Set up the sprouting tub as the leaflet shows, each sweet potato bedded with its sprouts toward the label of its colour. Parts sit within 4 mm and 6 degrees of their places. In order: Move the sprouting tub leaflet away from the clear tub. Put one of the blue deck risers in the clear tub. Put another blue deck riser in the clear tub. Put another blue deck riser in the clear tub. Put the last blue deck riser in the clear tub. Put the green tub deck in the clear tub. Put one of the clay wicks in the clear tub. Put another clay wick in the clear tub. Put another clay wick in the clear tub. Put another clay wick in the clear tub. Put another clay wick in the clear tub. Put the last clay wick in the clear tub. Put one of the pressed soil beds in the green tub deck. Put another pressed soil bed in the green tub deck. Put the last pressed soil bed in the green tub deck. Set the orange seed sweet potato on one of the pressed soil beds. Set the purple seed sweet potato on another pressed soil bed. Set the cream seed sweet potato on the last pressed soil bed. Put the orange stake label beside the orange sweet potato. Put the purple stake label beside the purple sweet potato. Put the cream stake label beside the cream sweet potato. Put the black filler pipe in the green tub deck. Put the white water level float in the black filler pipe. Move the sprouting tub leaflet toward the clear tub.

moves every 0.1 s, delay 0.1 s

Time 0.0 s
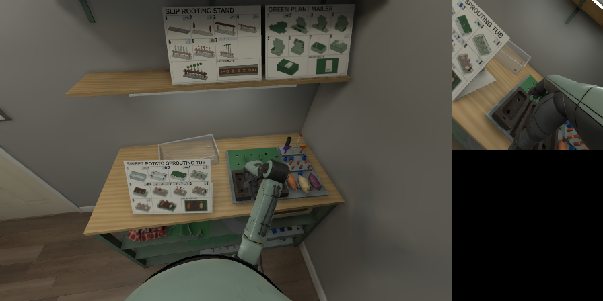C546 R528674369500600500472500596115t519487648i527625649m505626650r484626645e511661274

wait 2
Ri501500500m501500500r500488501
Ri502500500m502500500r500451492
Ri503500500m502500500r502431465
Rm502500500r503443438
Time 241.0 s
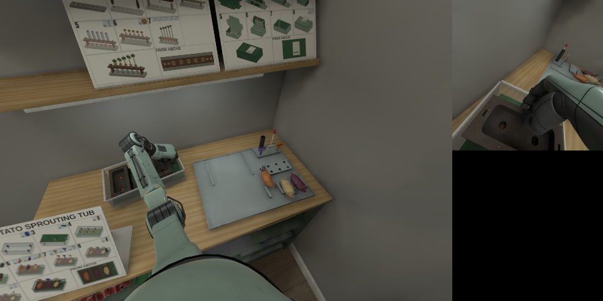C546 R419674403481597518588509547008t519542648i531569650m508570649r487552567e453633305

Rt507536483
hold
R501498500
hold
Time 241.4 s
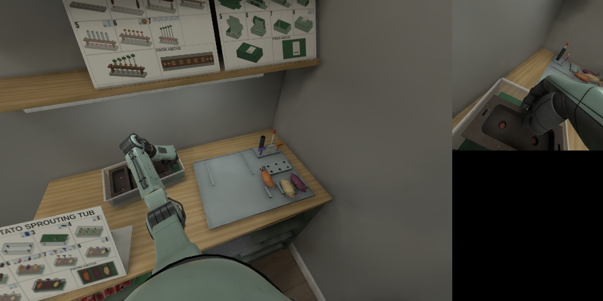C546 R419676403481596518588509547008t519542648i531569650m508570649r487552567e453634304

hold
hold
R499503500
R499508501t505528489i497486495m500488495
R499506500500499500500t502510497i499495498m500496498
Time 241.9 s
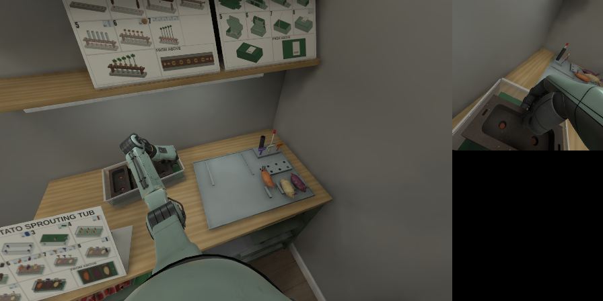C546 R419677403481596518588509547008t519543648i531569650m508570649r487552567e453633304

Rt500499500i500501500m499500500
Rm499501500
hold
Rt500500499i500501500m500501500
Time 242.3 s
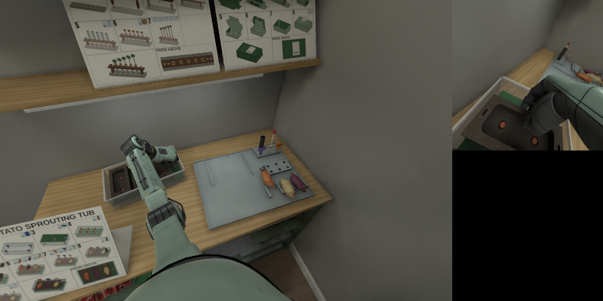C546 R419678403481596518588509547012t519540649i531570650m507571650r487552567e453634304

Rt500498500i500503500m500503500
Rt500495500i500505500m500506500r500499504
Rt500496500m501507500r500498506
Rt500498500m501507500r500499506
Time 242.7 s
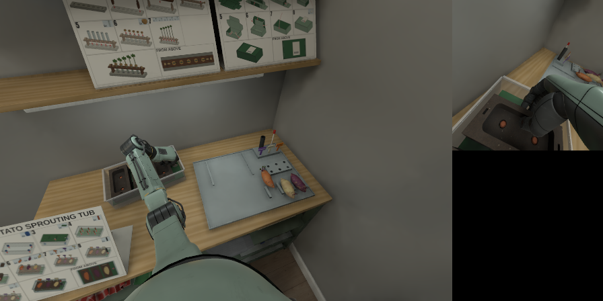C546 R419678403481597518588509547018t519537648i531575650m507574649r487551569e453634304

R502499501m501506501r500499507
R502491502m501506501r500499506
R504482502r500499505
R512478500m500502501
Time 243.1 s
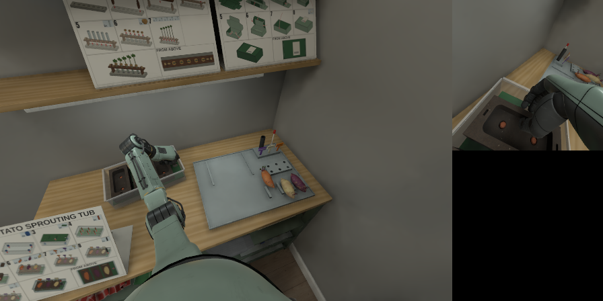C546 R419675403481597518588508547023t519536648i531576650m509580650r487549578e453633305

R520478497m500497500
R526481496m499495500
R528486497
R523492498m500498500
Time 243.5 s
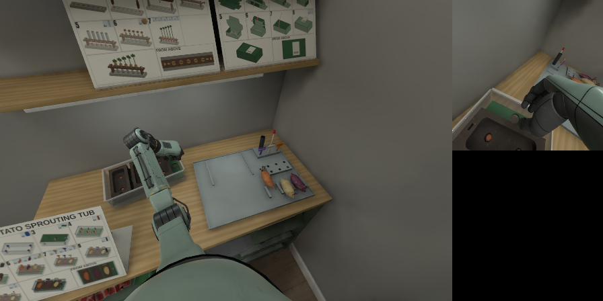C546 R428666402480596518588509547021t519536648i531576650m508577650r487549579e457636304

R515496499
R507499500
hold
hold
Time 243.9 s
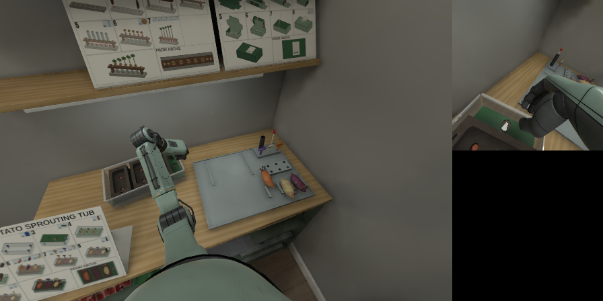C546 R434665402480596518588509547021t519536648i531576650m508576650r487549580e461639304

hold
Rt501499501i500502501m500499500
Rt500489503i499514503m499491493
Rt500472503i498532503m498478472
Rt500463500i494539499m499479455
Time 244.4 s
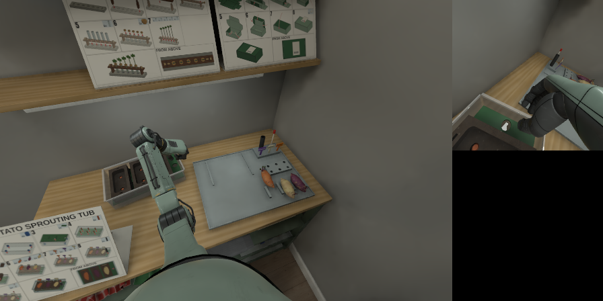C546 R434665402481596518588509547029t519529651i530586653m508569644r487549580e460638304

Rt501464496i491532495m500488457
Rm501500472
Ri495507497m501500487
Rm501500494
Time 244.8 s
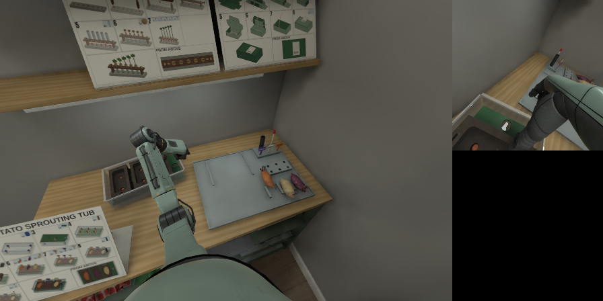C546 R434665402481596518588509547080t520489648i522624649m507553593r487549580e460638304

hold
R503499499500498500500t499503501i499498501
R508499499499495499500t499507501i499495500
R514500499498491498500t500509501i500492500
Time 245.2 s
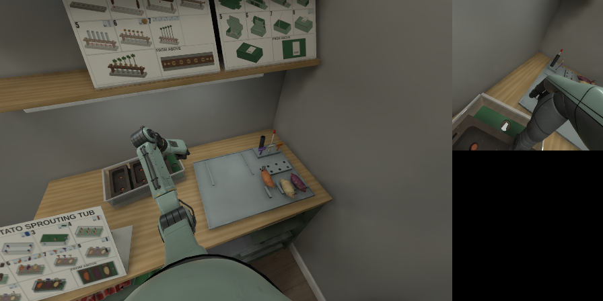C546 R435665401481597517586509549078t520489648i520620650m508552590r487549580e461639303

R519500500497487498500t500511501i500491500
R523501499496484498500t500508500i500491500
R525501499497483497500t500506499i500490500
R525501499497482496500t500504499i500490496
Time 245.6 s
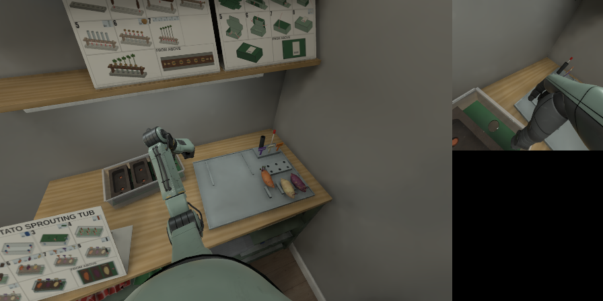C546 R444665401481598508575508566059t519502650i519608650m508552590r487549580e467642302

R525501498497482496500t500506500i500490490
R525501498498482496500t500508499i501490485
R525501498498482496500t500509494i501496491
R525501498498483496500t500509489i501496492
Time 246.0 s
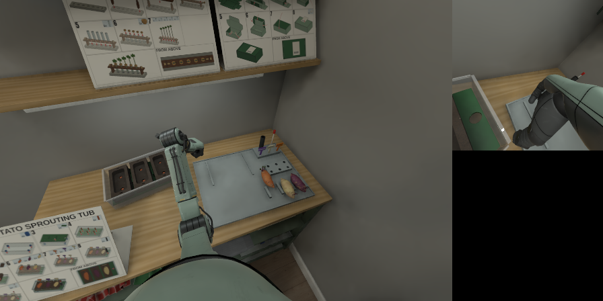C546 R455665400487599500553507584043t520510649i520593637m508552590r487549580e475646300

R524501499498483496500t501509484i501498495
R524500498498482496500t501509491i501496497
R525501498499482495500t500510502i501491497m500500497r500500498
R525501498499482495500t500500499i500501500m500501500r500499500
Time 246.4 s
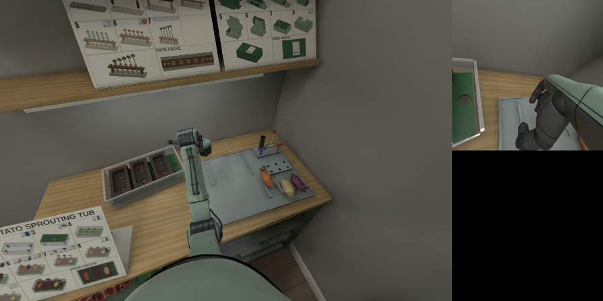C546 R466666399494600495529507595029t521522634i522589631m508552590r487549579e482649299

R524501497499482495500t501499494m500500501
R524501497500483496500i499505501r500500501
R525501497500483496500
R525501497501482495500
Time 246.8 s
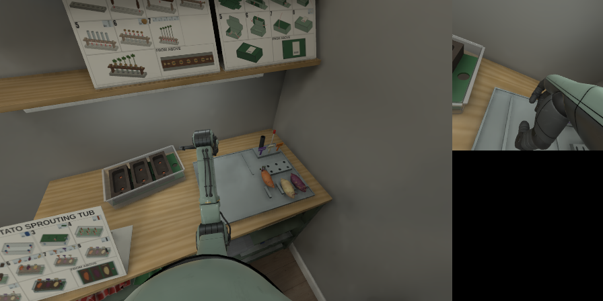C546 R478666398503600494502506600029t522523630i522590631m508552590r487548579e489651298

R524500497501482495500
R524501497501482496500
R525501497501482496500
R525501497502483495500
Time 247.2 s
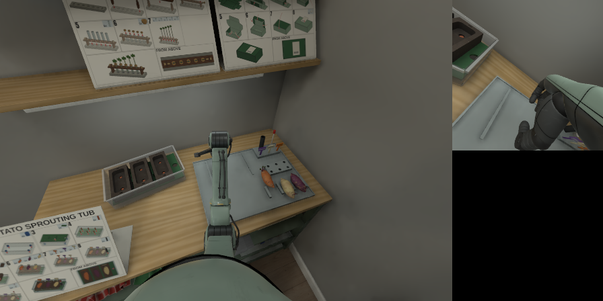C546 R489667397512599498474505597029t522523630i522590631m508552590r487548580e495652297

R525501497502483496500
R525501496502482496500
R526501496503482496500
R526502496503483496500
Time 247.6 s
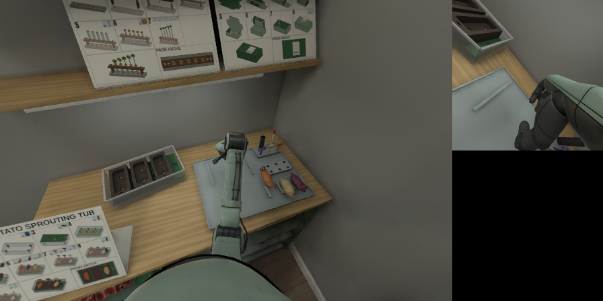C546 R500667396518598506449504586029t522523630i522590631m508552590r487548580e501652296

R525502496503483497500
R525501496503482497500
R526501497503482497500
R526501496503482497500
